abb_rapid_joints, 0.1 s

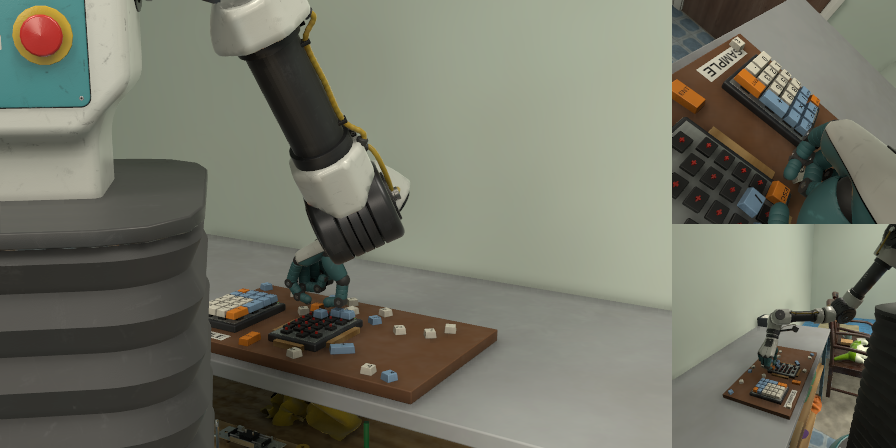R joints 13 25 80 56 -74 -59, 462 -321 43, 0 0 -100, 62 79 0, 12, tips 18 27 106, 18 65 107, 6 44 73, -9 41 64, -21 39 58. Torso joints 447. Base. Camera -856 -181 485, 97 -12 -22, -13 -99 -1
MoveAbsJ [13.2,25.2,80.5,55.8,-74.1,-59.3], vmax, fine, tool0;
g_MoveTo 12.4;
Set_thumb [17.6,26.7,105.7];
Set_index [18.2,64.6,107.2];
Set_middle [6.0,43.5,72.7];
Set_ring [-9.5,40.7,64.2];
Set_little [-21.3,39.3,57.8];
Set_torso [446.9];
Set_base [0.0,0.0,0.0];

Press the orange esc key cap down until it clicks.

g_MoveTo 14.1;
Set_thumb [17.7,26.2,105.7];
Set_index [17.6,67.1,107.2];
Set_middle [6.0,43.5,74.0];
Set_ring [-9.5,40.7,66.3];
Set_little [-21.3,39.3,59.9];
